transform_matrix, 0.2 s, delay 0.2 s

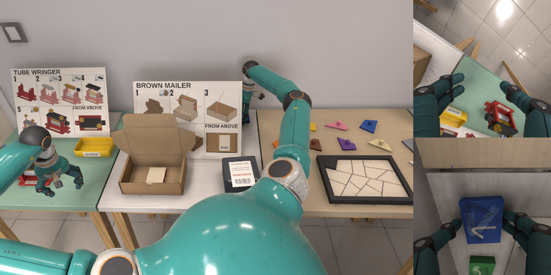R 621 -498 20, 9 14 -99, -83 56 0, 68, tips 0 -43 146, 12 42 146, -12 42 146. L 530 269 131, 18 -1 -98, 5 100 0, 59, tips 0 39 145, 12 -38 146, -12 -38 146. Base. Camera -254 206 840, 66 -39 -64, -55 -84 -5
right matrix: -0.548 -0.831 0.094 0.621 -0.819 0.556 0.143 -0.498 -0.171 0.001 -0.985 0.020; gripper: 0.068; thumb: 0.000 -0.043 0.146; index: 0.012 0.042 0.146; middle: -0.012 0.042 0.146
left matrix: -0.982 0.049 0.181 0.530 0.048 0.999 -0.007 0.269 -0.181 0.002 -0.983 0.131; gripper: 0.059; thumb: 0.000 0.039 0.145; index: 0.012 -0.038 0.146; middle: -0.012 -0.038 0.146
base: 0.000 0.000 0.000

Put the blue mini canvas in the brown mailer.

right gripper: 0.046; thumb: 0.000 -0.035 0.145; index: 0.012 0.034 0.146; middle: -0.012 0.034 0.146
left gripper: 0.060; index: 0.012 -0.038 0.147; middle: -0.012 -0.038 0.147
